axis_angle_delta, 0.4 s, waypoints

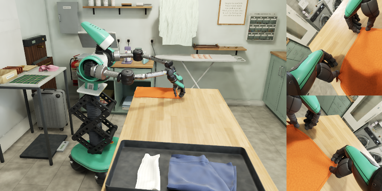R 724 -85 170, -7 -4 -100, 93 35 -7, 16, tips 15 30 124, 22 62 125, 3 61 125, -13 63 122, -29 68 110. L 716 99 169, -7 3 -100, -94 34 8, 17, tips 15 -31 124, 22 -62 126, 4 -64 125, -13 -63 122, -29 -69 110. Base. Camera 672 -1920 879, -12 92 -37, 99 13 0

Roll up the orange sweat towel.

right position: 0.0 0.0 0.6; gripper: 3.0; thumb: 0.0 -0.7 0.1; index: -0.1 0.7 0.0; middle: 0.1 0.8 0.1; ring: 0.0 0.7 0.0; little: 0.0 0.3 0.0
left position: -0.1 0.0 0.6; gripper: 3.0; thumb: 0.0 0.8 0.1; index: -0.1 -0.8 -0.1; middle: 0.0 -0.5 0.0; ring: 0.0 -0.7 -0.1; little: 0.1 -0.3 -0.1
base: 0.0 0.0 0.0
